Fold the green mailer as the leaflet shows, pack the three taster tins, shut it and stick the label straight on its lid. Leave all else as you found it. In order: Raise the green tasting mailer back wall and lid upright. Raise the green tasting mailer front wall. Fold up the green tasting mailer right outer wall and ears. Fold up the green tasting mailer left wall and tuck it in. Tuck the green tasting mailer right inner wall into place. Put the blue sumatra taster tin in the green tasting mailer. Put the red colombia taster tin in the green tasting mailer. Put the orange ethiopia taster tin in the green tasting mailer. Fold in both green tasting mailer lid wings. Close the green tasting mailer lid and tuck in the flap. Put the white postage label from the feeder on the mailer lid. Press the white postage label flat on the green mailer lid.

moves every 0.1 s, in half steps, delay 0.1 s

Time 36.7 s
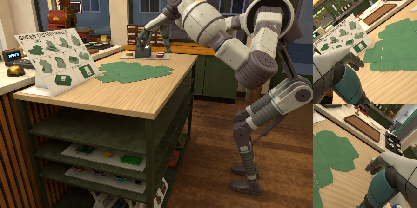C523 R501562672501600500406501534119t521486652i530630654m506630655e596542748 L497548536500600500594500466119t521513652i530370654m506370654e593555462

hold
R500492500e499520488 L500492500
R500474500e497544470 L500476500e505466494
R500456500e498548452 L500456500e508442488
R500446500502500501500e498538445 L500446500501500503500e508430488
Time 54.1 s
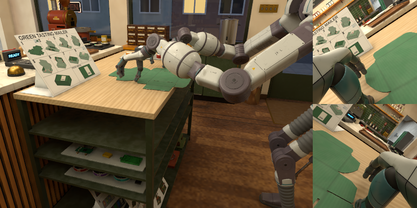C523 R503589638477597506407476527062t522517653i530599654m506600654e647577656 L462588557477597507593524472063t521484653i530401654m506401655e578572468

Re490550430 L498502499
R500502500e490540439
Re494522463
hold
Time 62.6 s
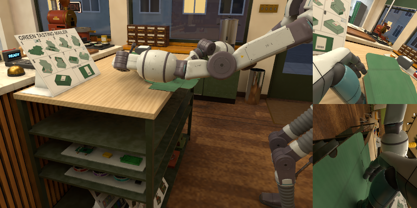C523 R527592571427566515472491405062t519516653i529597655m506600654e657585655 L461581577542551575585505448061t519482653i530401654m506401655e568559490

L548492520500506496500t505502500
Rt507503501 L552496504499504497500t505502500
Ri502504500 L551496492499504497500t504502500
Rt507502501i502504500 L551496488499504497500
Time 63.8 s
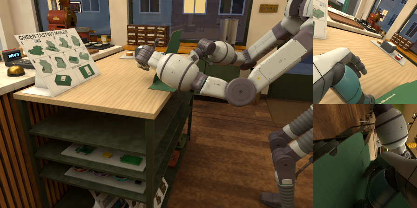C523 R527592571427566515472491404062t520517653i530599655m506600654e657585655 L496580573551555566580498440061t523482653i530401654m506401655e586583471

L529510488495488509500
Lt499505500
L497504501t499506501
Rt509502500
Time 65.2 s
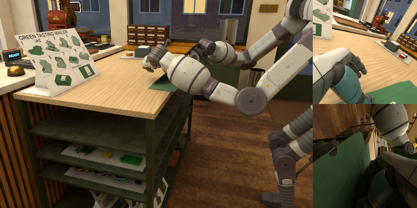C523 R527592571427566516472492404063t521517654i530600655m506600654e657585655 L502581570543560567584500446062t522483653i530401654m506401655e593588464

Rt511502499i500501500 L440500508500510491500
L436508508501510494500
L433520509505506494500t499501500
Ri501500500 L427526512511502496500t499499500
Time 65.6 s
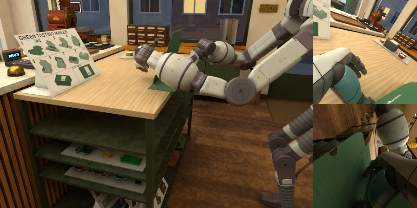C523 R527592571427566516472492404063t521516653i530601654m506600654e657585655 L491581572551557564580496440068t520489653i530401654m506401655e584580471

L426532514513500496500t500497500
Ri501499500 L428530513511500496500t501495500
L454520511506500496500
Rt512504501i501499501 Lt501497500
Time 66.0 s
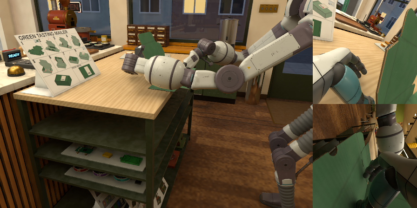C523 R527592571427566516472492404064t521516653i530600654m506600654e657585655 L477586574554549568579499438064t521486653i530401654m506401655e576570483

L496504500499498502500
Ri501498501
hold
L511500505500502500500
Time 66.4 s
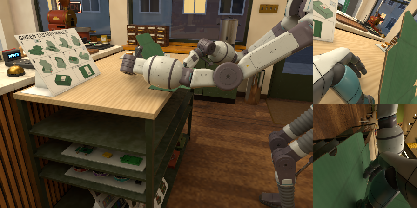C523 R527592571427566516472492404063t521516653i530600655m506600654e657585655 L477586575553549568579499439063t521484653i530401654m506401655e574568485

Rt512504500 L536492514500506500500
Ri501499499 L556486522502508501500
L562482524502508501500
Rt512505500i501498499 L557482515498510499500
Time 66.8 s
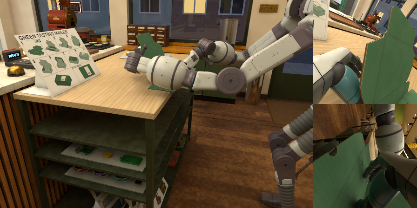C523 R527592571427566516472492404063t521516653i530600655m506600654e657585655 L485584578556550567577500436062t521483653i530401654m506401655e577573483

L551480497494510499500
L547484481490504502500e517520453
Ri500498500 L549490473490496506500
Rt513505500 L552502468492486512500
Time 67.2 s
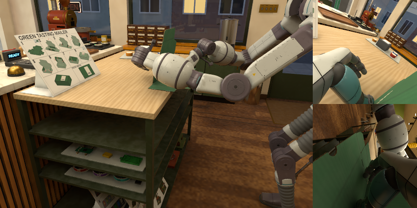C523 R527592571427566516472492404063t521516653i530600654m506600654e657585655 L496581577557554562574498433060t521482653i530401654m506401655e581578478

L552512468494480517500
R504508497i500498500 L541514476496480516500t501504500
R513490493 L522510488
R530484486496502498500 Lt500507500
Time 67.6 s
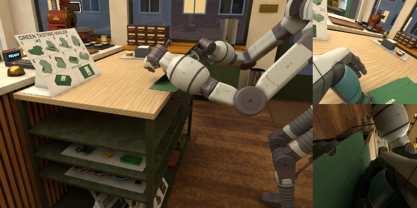C523 R527591571427566516472492404062t523517653i530598654m506600654e657585655 L504582571542563566582504443058t522479653i530401654m506401655e593588464

R548488480496506498500t508503500i500501500 Lt499506500
R562498475496510498500t502500500 L504506497501496503500
R566500471498512499500t499498500 L513508491500490509500t499502500
R552500477500510500500t498497500 L515510488501488512500
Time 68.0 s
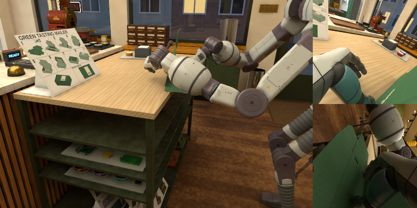C523 R537589567428567518468491406058t533521653i530599654m506600654e661588654 L505583571540563566583505445064t522485653i530401654m506401655e594589463

R526498488t491497500 L508506493501492507500t499500500
Rt490498500 Lt499498500
Lt500498500
Rt496499500
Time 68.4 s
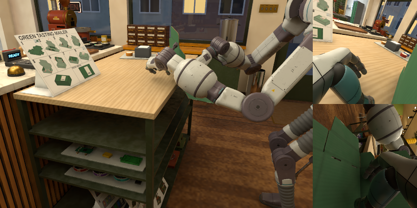C523 R542589565429567521465491407061t524518653i530599654m506600654e665592651 L506584570534564568586508449063t521485653i530401654m506401655e599592460

hold
R503500499
hold
Rm500500501
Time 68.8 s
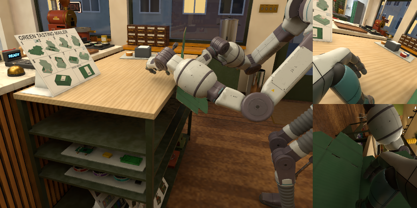C523 R543589565429567521465491407061t521517653i530599654m506599654e665592651 L506584570535564568586508449063t521484653i530401654m506401655e599592460

hold
hold
hold
hold
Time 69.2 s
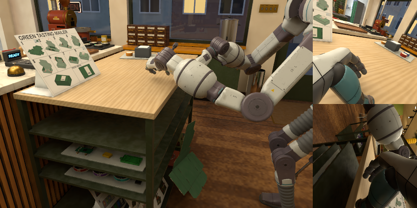C523 R542589565429567521465491407062t521517653i530599654m506599655e665592651 L506584570535564568586508449063t521484653i530401654m506401655e599592460

hold
hold
hold
hold
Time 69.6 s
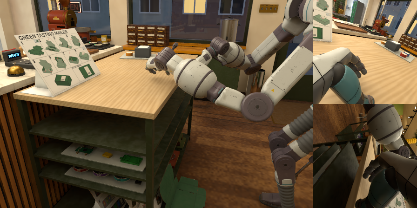C523 R542589565429567521465491407061t521517653i530599654m506599655e665592651 L506584570535564568586508449063t521484653i530401654m506401655e599592460

hold
R520492528495504488500t500501500m500498500 L508468484494510508500t500499500m500501499
R539482556489508477500t500504500i500496501m500495500 L515440465487522518500t500496500i500504500m500505499
R550472574486510470500t500505500m500494500e522464554 L522424453484528523500t500495500i500505500m500505500
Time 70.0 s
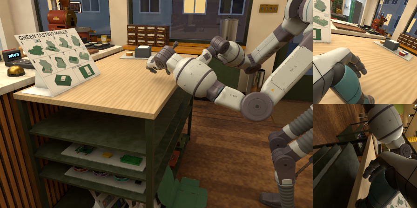C523 R545589568433571521462491408061t521517653i530599654m506598655e665591652 L507581568535567565583510445062t521483653i530401654m506402654e598592459

R551476573485508468500t500505500i500495500m500496499e521462551 L530440450482528522500t500495500i500505500m500504500
R548476574486508466500i500498499 L534452446482528522500t500499500i500501500m500499500
R548476574488510467500t500507499i500495499m500497499 L540466442482530522500t500495500i500503500m500501500
R548478574488510467500t500499500i500499500m499500500 L548480437482530522500t499500500i500501500
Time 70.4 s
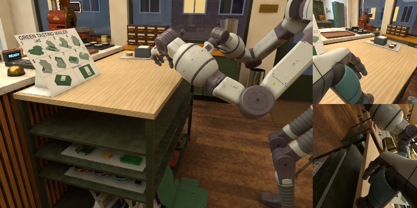C523 R556584583451586516455491411050t521523653i530594654m506593654e670583663 L513570557534580549569515429053t522479653i530406654m506405654e592583450

R550478574488508467500t500499500 L554488433483530521500t500499500m500501500
R550478574486508466500m500501500 L558494430483528521500t500494500i500504500m500503500
R550478574486510466500 L558496430483528521500t500499500i501500500m500501500
R547478575488510467500 L557498432482530522500i500499500
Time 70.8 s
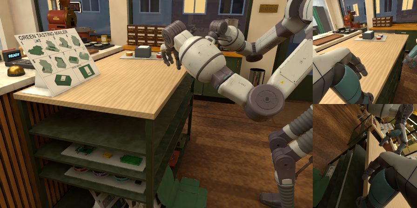C523 R567580597472595510448494415049t521523653i530592654m506593654e676574673 L524568543528590533552515416046t521475653i530409654m506407654e593578438

R546478577488510467500 L557498432482530522500m500499500
R547480575486510466500 L559498431483530521500
R547482571487508469500 L560498430483528521500t500501500
R530488547492506480500 L560498430483528521500
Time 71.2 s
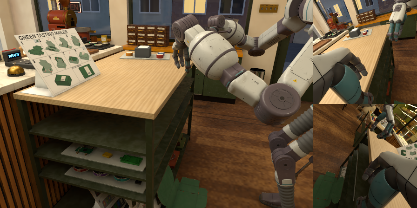C523 R577576612494600502442498419050t521523653i530593655m506593654e683566682 L535568529517597517531511406049t521477653i530407654m506407654e598574424

L559498431482528522500
R502500501 L559500431482530522500
R499500497501500498500 L555500436482528518500e530470441
R500500500 L535500457488518510500e520482465
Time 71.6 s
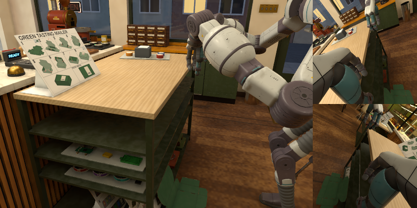C523 R580575616500600500440500420050t521523653i530593655m506593654e686562685 L546567514503600504511503401050t521477653i530407654m506407654e604568411

L515500483
hold
hold
hold
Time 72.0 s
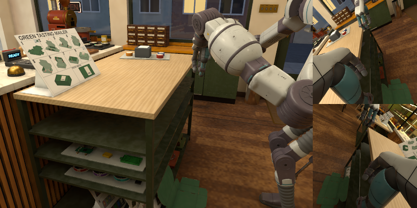C523 R580575616500600500440500420050t521523653i530593655m506593654e686562685 L549567511500600500506500400050t521477653i530407654m506407654e607566406

hold
hold
R501500498 L501500498
L499500497
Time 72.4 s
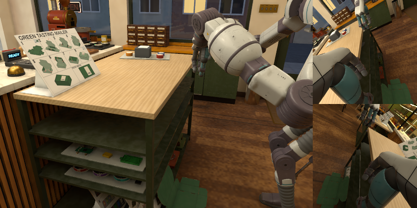C523 R580575616500600500440500420050t521523653i530593655m506593654e686562685 L549567510500600500506500400050t521477653i530407654m506407654e607566406

hold
hold
hold
R500502500 L500502500
R500508500e498510499 L500508500e500502496
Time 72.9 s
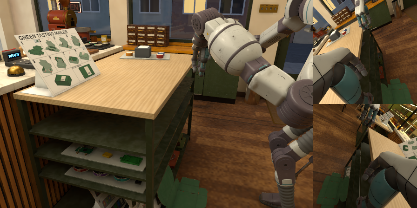C523 R580575616500600500440500420050t521523653i530593655m506593654e686562685 L549567510501600500506500400050t521477653i530407654m506407654e607565406

R500516500e498518499 L502516501e499508493
R500524500e499524502 L502524501e497514492
R500528500e498526504 L500528500e497522492
R502536501499500497500e498534504 L501534498e496528494
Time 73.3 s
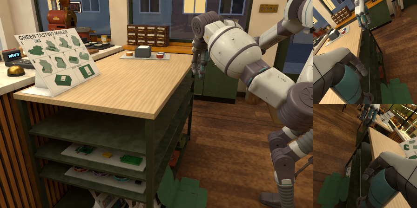C523 R580579616500600500440500420050t521523653i530593655m506593654e686565684 L549571510501600500506500400050t521477653i530407654m506407654e607567405

R500540500e498540504 L500540500e496536494
R500544500e498542504 L500546500500500500500e496538494
R500552500e503546504 L500552500e499540493
R500554500e504546502 L500554500e501540494
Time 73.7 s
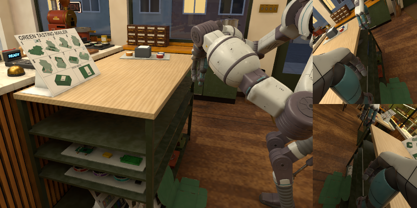C523 R581588615501600500440501420050t521523653i530593655m506593654e686573685 L549580510501600500506500400050t521477653i530407654m506407654e607574403

R500550500e504544502 L500550500e501540494
R500544500e501542503 L500544500e498538495
R500544500e501542503 L500544500e498540495
R500544500e501542503 L500544500e497540496
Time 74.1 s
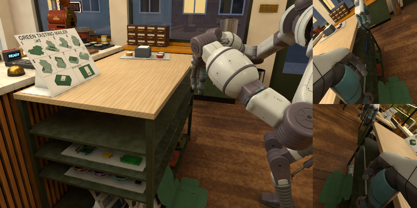C523 R581598615501600500440500420050t521523653i530593655m506593654e686582686 L549590510501600500506500400050t521477653i530407654m506407654e607582402

R500546500e501542503 L500546500e499540497
R499542502e499540502 L500542500e497538496
R499542502e499540502 L500544500e497538496
R500542500e498540504 L500542500e497538496
